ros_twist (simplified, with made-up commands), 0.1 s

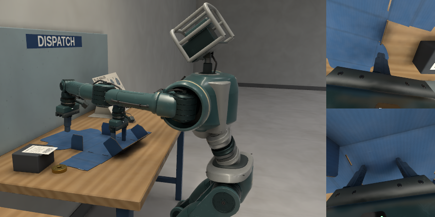R 471 -25 15, 1 0 -100, 0 100 0, 85. L 652 137 99, 10 0 -100, -1 100 0, 0. Base. Camera -275 1167 515, 38 -90 -23, -92 -40 2

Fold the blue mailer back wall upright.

right_twist: {linear: {x: 0.000, y: 0.000, z: 0.000}, angular: {x: 0.00, y: 0.00, z: 0.00}}
right_gripper: {position: 0.085}
left_twist: {linear: {x: 0.000, y: 0.000, z: 0.000}, angular: {x: 0.00, y: 0.00, z: 0.00}}
left_gripper: {position: 0.000}
cmd_vel: {linear: {x: 0.000, y: 0.000}, angular: {z: 0.00}}
